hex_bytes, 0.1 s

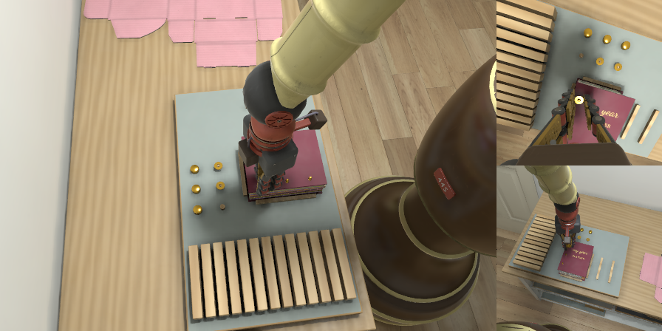R 42 698 297, 0 100 0, -44 0 90, 16. Base. Camera 1555, 1 91 42, 100 -1 0

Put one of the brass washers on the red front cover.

800800800800800800CD0800800800
